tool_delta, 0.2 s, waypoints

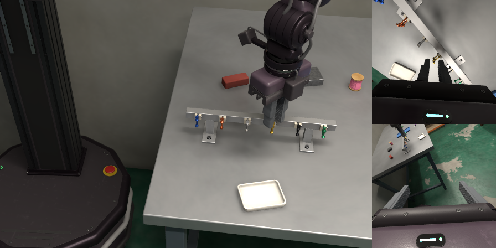R -541 576 687, 85 52 -12, -30 28 -91, 110. L 170 671 753, 0 100 0, 80 0 60, 18. Camera 754, 0 67 74, 100 0 0

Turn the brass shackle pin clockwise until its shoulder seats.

R500500500500500500500 L500501501500500452500
